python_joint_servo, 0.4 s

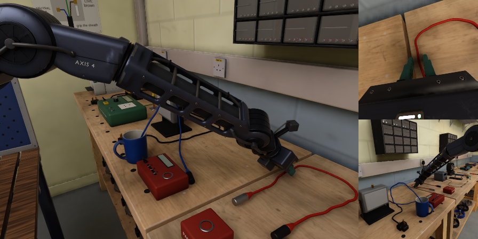R joints -71 59 0 63 35 21 134, 448 953 896, 2 67 -74, 100 -3 0, 25. Camera 805 407 1298, -82 44 -37, 49 87 -5
arm.servo_j([-1.242, 1.033, -0.003, 1.097, 0.602, 0.359, 2.343])
arm.gripper.move(0.025)

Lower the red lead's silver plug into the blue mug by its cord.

arm.servo_j([-1.242, 1.034, -0.003, 1.096, 0.602, 0.360, 2.344])
arm.gripper.move(0.000)
